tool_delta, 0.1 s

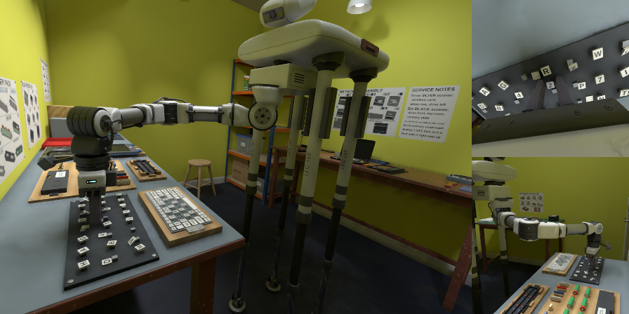R -311 271 468, 1 100 0, -49 0 87, 24. Base. Camera 284, 2 21 98, 100 -8 0

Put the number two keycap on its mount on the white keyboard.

R500500500500500500487 B500500500
